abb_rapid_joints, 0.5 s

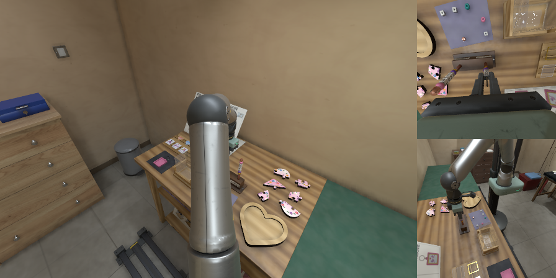R joints 43 40 -19 88 15 55 25, 365 -478 153, 0 0 -100, 100 -2 0, 12. Torso joints 513. Base. Camera -11 84 760, 52 -61 -60, -76 -65 0
MoveAbsJ [43.0,39.8,-19.0,87.6,14.8,55.2,24.5], vmax, fine, tool0;
g_MoveTo 11.5;
Set_torso [513.2];
Set_base [0.0,0.0,0.0];

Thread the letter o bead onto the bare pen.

MoveAbsJ [43.0,39.9,-19.0,87.6,14.8,55.2,24.5], vmax, fine, tool0;
g_MoveTo 23.5;
